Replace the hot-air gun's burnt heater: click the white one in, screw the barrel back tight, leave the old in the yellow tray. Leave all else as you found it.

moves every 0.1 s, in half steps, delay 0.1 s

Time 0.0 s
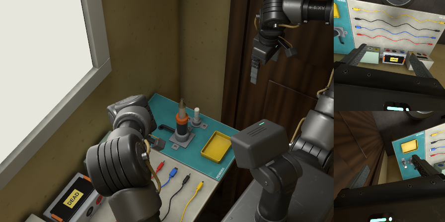C551 R565818548500600500439500420110e617734517 L467814459500600500439500420110e470717396

hold
B500500506
B500500520
R498500499 L499500497 B500500540
R494498498 B500500555
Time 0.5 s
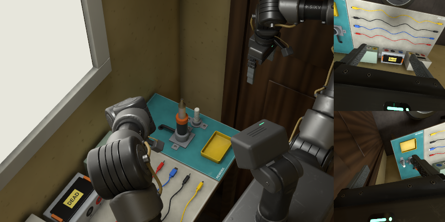C551 R557818549500600500444500417110e611734520 L464813455500600500444500417110e470717391

R493498497 L493500495 B500500562
R494498498 B500500558
B500500546
B500500527
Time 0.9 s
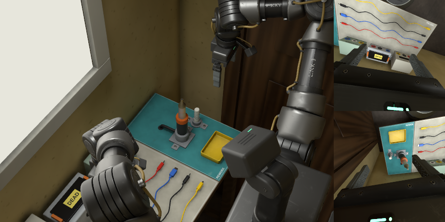C551 R529818546500600500458500409110e588734527 L453814438500600500458500409110e471717377

L505500504
R507500503 L504500506
L503500503
hold
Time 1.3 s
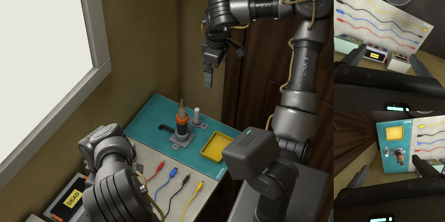C551 R528818546500600500460500409110e585734527 L453814437500600500460500409110e471717375

hold
hold
hold
hold
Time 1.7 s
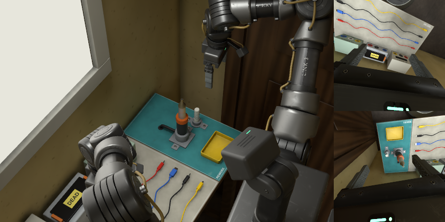C551 R528818546500600500460500409110e586734527 L453814437500600500460500409110e471717376

R492508499500502500460
R481520498500504500460
R462540497500506500460
R445560496500510500460
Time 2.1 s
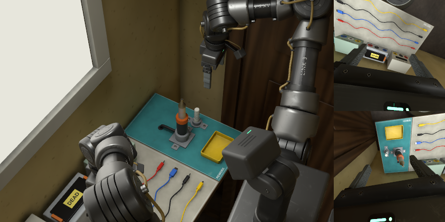C551 R524822546500600500457500410085e582735529 L453814437500600500460500409110e471717376

R430576496500514500460
R423582497500514500500
R424580495500514500500
R433570495501512503500
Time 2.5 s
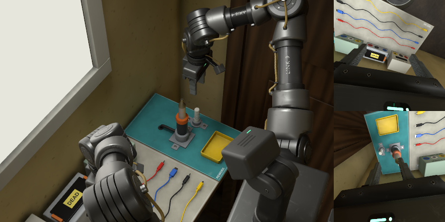C551 R512835545501600500450500413045e570739533 L453814437500600500460500409110e471717376

R452552495501510503500
R470532498
R486514498
R494504499500502500500
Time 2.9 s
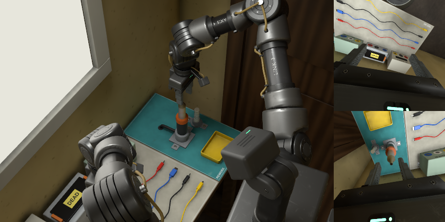C551 R503845545500600500445500416045e557744536 L453814437500600500460500409110e471717376

hold
hold
hold
R500510500
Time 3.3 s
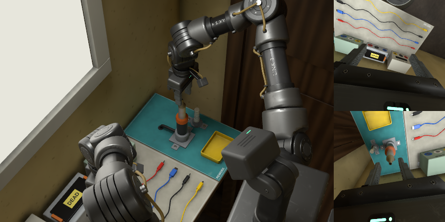C551 R502845545501600500445500417045e556744536 L453814437500600500460500409110e471717376

R497522501
R496546500
R493566501
R496578500
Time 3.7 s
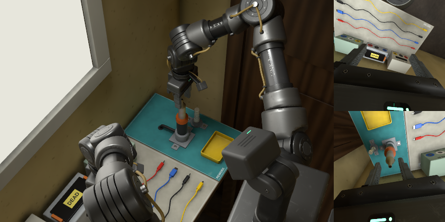C551 R502851545501600500445500417045e554747537 L453814437500600500460500409110e471717376

R498574499
R501556498501500503500
R500534500
R500514500
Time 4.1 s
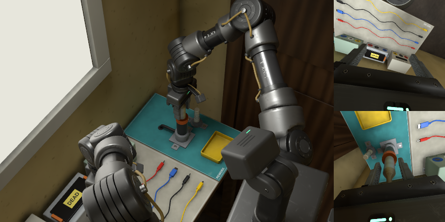C551 R501865545500600500445500417045e550755540 L453814437500600500460500409110e471717376

hold
hold
R500500500500500500460
R500500500500500500460
R503500499500500500460
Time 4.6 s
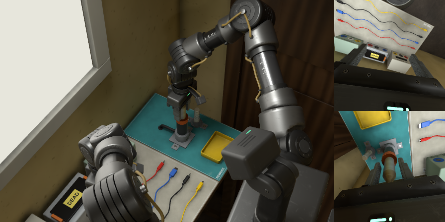C551 R501866545500600500445500417034e550756541 L453814437500600500460500409110e471717376

hold
hold
hold
R501498498500468500500
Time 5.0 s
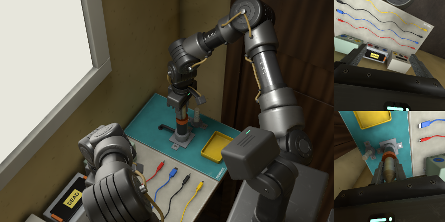C551 R501866545499600500445500417024e550756541 L453814437500600500460500409110e471717376

R500498500500432500500
R500498500500402500500
R500498500500386500500
R500498500500380500500
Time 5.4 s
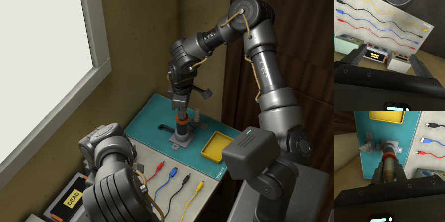C551 R502866545499600500489500401024e549754540 L453814437500600500460500409110e471717376

R500498500500376500500
R500498500501378498500
R500498500501378498500
R500498500500380500500e489488491
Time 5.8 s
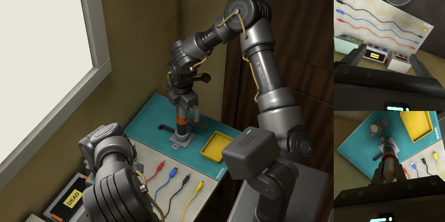C551 R501866545500600500567500425024e546751538 L453814437500600500460500409110e471717376

R501498498500378500500e493494495
R501498498500380500500e495494496
R501498498500378500500e500500500
R501498498500378500500
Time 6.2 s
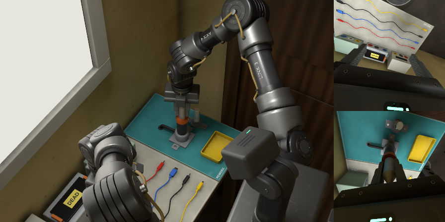C551 R501866545500600499600500499024e544749536 L453814437500600500460500409110e471717376

R501498498500378500500e505506504
R501498498500380500500
R501498498500380500500e500498500
R503498499500380500500e502500501
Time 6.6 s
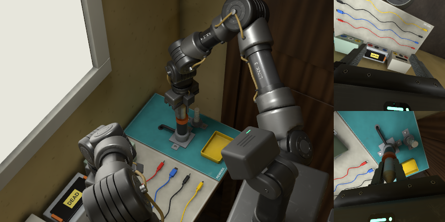C551 R501866545500600500568500573024e544750537 L453814437500600500460500409110e471717376

R503498499500378500500
R503498499500380500500e506504502
R502498501500378500500
R502498501500380500500e500498500
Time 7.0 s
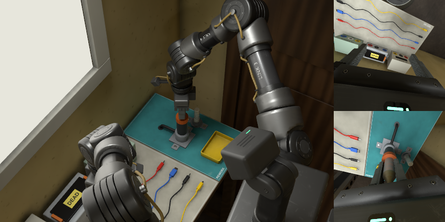C551 R501865545500600500492500600024e544749536 L453814437500600500460500409110e471717376

R502498501500378500500e504500502
R502498501500378500500
R502500501500382500500e507504503
R502500501500400500500
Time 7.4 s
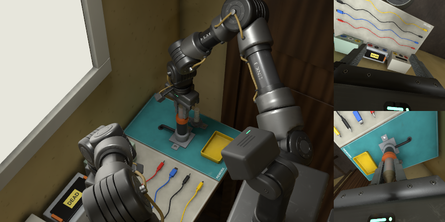C551 R501865545500600500421500561024e544749536 L453814437500600500460500409110e471717376

R502500501500422500510
R502500501500456500500
hold
hold
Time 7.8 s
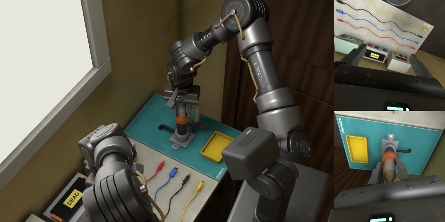C551 R502865545500600500402500519034e544749536 L453814437500600500460500409110e471717376

hold
hold
R498498499500532500500
R500498500500566500500
R500500500500598500500e518518514
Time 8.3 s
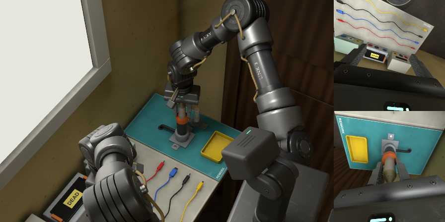C551 R501865545500600500405500532034e544750536 L453814437500600500460500409110e471717376

R500500500500612500500
R500500500500618500500
R500500500500622500500
R499500497502622501500
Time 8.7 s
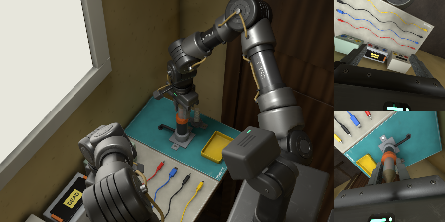C551 R502865545500600500444500583034e547752539 L453814437500600500460500409110e471717376

R501500498502622501500
R501500498500622500500
R500500500500622500500
R500500500500620500500
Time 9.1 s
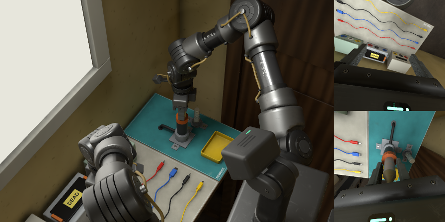C551 R502865545500600500525500597034e549756540 L453814437500600500460500409110e471717376

R498500499500620500500e513520510
R500500500500620500500
R500498500500622500500
R500498500500622500500
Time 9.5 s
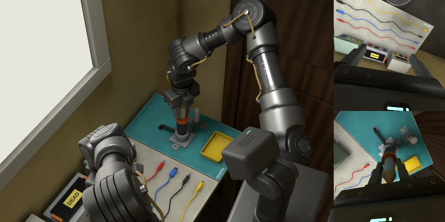C551 R501865545500600500593500538034e552760543 L453814437500600500460500409110e471717376

R499500497500622500500
R501500498500620500500
R499500497500622500500e508520508
R500500500500620500500
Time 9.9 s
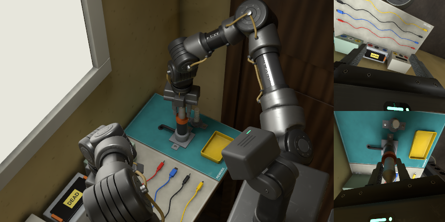C551 R501865545500600500594500466034e553762543 L453814437500600500460500409110e471717376

R500500500500620500500
R500500500500620500500
R501500498500622500500e500500500
R501500498500622500500
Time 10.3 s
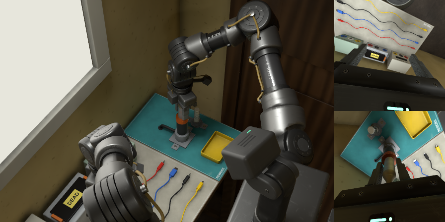C551 R501865545500600500529500404034e555765545 L453814437500600500460500409110e471717376

R498498499500618500500
R500500500500600500500
R500500500500578500466
R501500498500544500500
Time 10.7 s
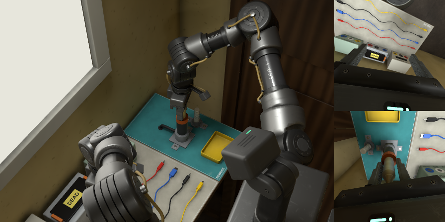C551 R501865545500600500462500407034e555765545 L453814437500600500460500409110e471717376

hold
hold
hold
hold
R499498497500468500500
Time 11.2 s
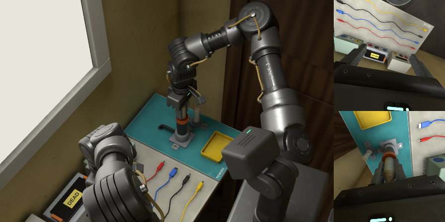C551 R501865545500600500445500417024e555766545 L453814437500600500460500409110e471717376

R499498497500432500500
R499498497500400500500
R499498497500388500500
R499498497500380500500
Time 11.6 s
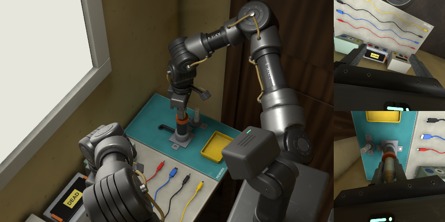C551 R501865545500600500480500402024e554764544 L453814437500600500460500409110e471717376

R499498497500378500500e493490495
R499498497500378500500
R499498497500376500500
R499498497501376498500
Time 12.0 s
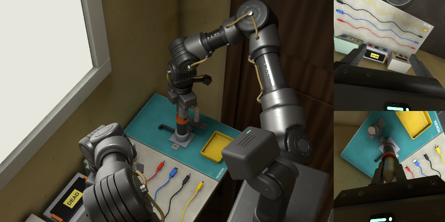C551 R501865545500600500566500424024e553761543 L453814437500600500460500409110e471717375

R499498497501376498500
R499498497500378500500
R499498497500380500500e490488493
R499498497501378498500
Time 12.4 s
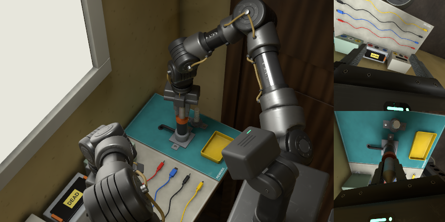C551 R501865545500600500599500488024e551758542 L453814437500600500460500409110e471717375

R501498498500378500500
R501498498500376500500
R499498497500378500500
R499498497500378500500
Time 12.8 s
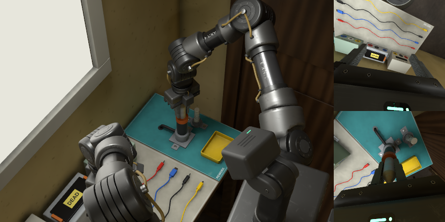C551 R501865545500600500576500565024e549755540 L453814437500600500460500409110e471717376

R499498497500378500500
R499498497500378500500
R499498497500378500500e489486491
R499498497500378500500
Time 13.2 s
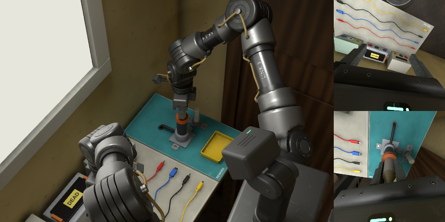C551 R501865545500600500491500600024e546751537 L453814437500600500460500409110e471717376

R499498497500380500500
R499500497500378500500e493492495
R499500497500384500500e502500501
R499500497500400500500
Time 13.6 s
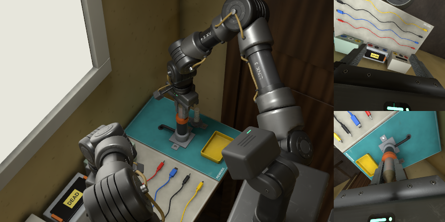C551 R501865545500600500427500569024e544749536 L453814437500600500460500409110e471717376

R501500498500424500510
R499500497500454500500
hold
hold
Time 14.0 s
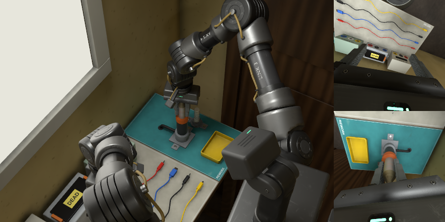C551 R501865544500600500402500519032e543748535 L453814437500600500460500409110e471717376

hold
hold
R502498501500532500500
R500498500500568500500
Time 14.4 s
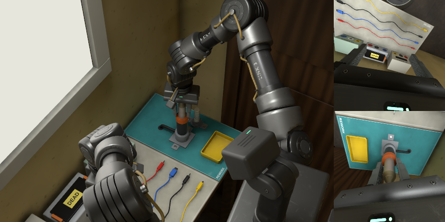C551 R501865544500600500402500520034e543748535 L453814437500600500460500409110e471717375

R500500500500598500500
R500500500500612500500
R502500501500620500500
R500498500502620501500
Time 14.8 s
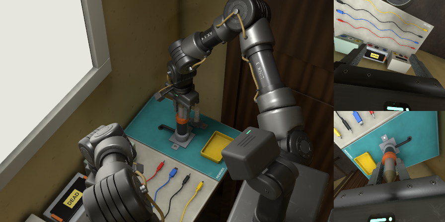C551 R501865545500600500437500577034e545751537 L453814437500600500460500409110e471717375

R500500500500620500500
R500500500500622500500
R500500500500622500500
R500500500500622500500e517518512
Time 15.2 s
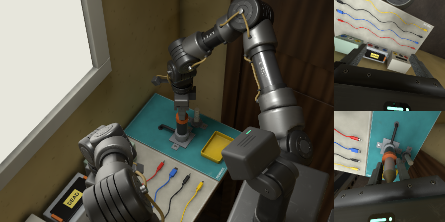C551 R501865545500600500525500597034e549754540 L453814437500600500460500409110e471717375

R500500500500620500500
R500498500500622500500
R500498500500620500500
R500500500500622500500
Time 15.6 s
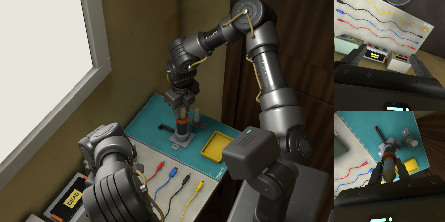C551 R501865545500600500583500556034e551757541 L453814437500600500460500409110e471717376

R500500500501620498500e511518509
R500500500501620498500
R501500498500620500500
R501500498500620500500
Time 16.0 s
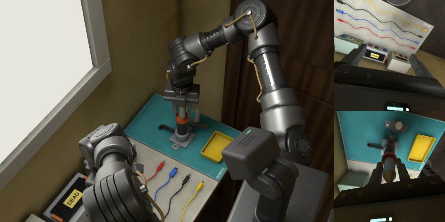C551 R501865545500600500597500476034e553761543 L453814437500600500460500409110e471717376

R501498498500622500500
R500498500500622500500
R500500500500622500500
R500500500500620500500e506520507
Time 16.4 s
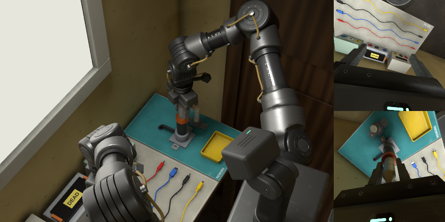C551 R502865545500600500538500407034e555763544 L453814437500600500460500409110e471717376

R500500500500620500500
R500500500500618500500e500498500
R500500500500600500500
R501498498500576500466
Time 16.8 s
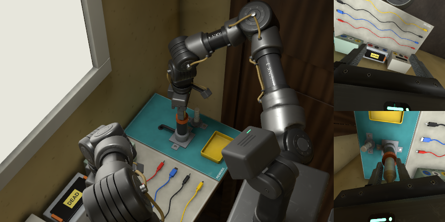C551 R502865545500600500469500405034e555765545 L453814437500600500460500409110e471717376

R501498498500544500500
hold
R500500500
hold
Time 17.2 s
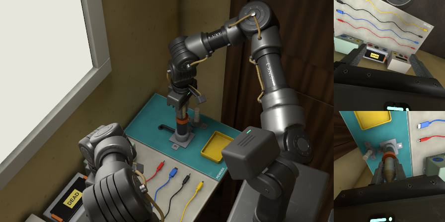C551 R502865545500600500444500417024e555765545 L453814437500600500460500409110e471717376

hold
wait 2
R500500500500468500500
R500500500500432500500
R500500500500402500500
